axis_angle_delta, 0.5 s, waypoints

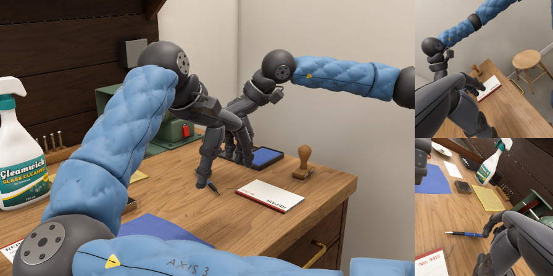R 648 -155 70, 0 0 -100, 82 57 0, 18, tips 17 21 107, 26 68 109, 6 44 75, -13 40 66. L 516 12 129, 1 -2 -100, 1 100 -2, 92, tips 16 7 124, 29 -101 124, 6 -101 124, -17 -101 121. Camera 108 479 424, 65 -68 -36, -73 -69 -2

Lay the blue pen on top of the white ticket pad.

right position: 2.7 4.5 -2.6; rotation: -0.01 0.01 1.00 4.7; gripper: 1.3; thumb: 0.0 0.3 -0.1; index: 0.0 -0.1 0.1; middle: 0.0 0.0 0.1; ring: 0.0 0.0 0.1
left position: 0.2 4.0 1.5; rotation: 0.79 0.60 -0.14 0.4; gripper: 9.2; thumb: 0.0 0.1 0.0; middle: 0.0 0.0 0.0; ring: 0.0 0.0 0.0
